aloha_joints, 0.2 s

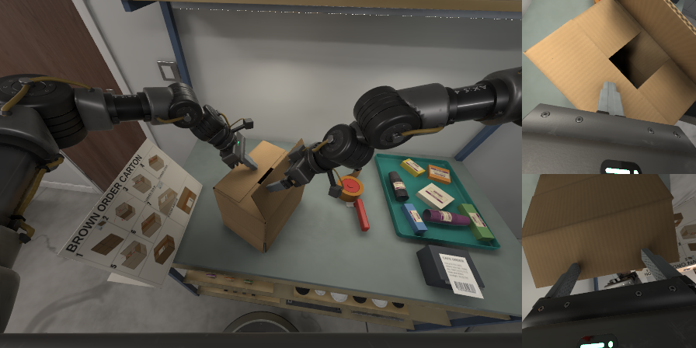R joints 105 31 -109 127 -43 -20 124, 493 -62 1159, 35 51 -79, -82 57 0, 110. L joints 94 22 -107 88 -41 16 73, 579 24 1099, 1 -58 -82, -100 -1 -1, 0. Torso joints 892. Base. Head 0 49. Camera 126 0 1585, 65 0 -76, 0 -100 0
[1.635, 0.378, -1.864, 1.531, -0.715, 0.283, 1.267, 0.00, 1.825, 0.547, -1.902, 2.212, -0.745, -0.344, 2.166, 1.00, 0.892, 0.000, 0.000, 0.000, -0.001, 0.861]

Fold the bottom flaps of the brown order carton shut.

[1.631, 0.370, -1.868, 1.522, -0.717, 0.288, 1.264, 0.00, 1.753, 0.508, -1.915, 2.143, -0.709, -0.377, 2.105, 1.00, 0.891, 0.000, 0.000, 0.000, -0.002, 0.860]
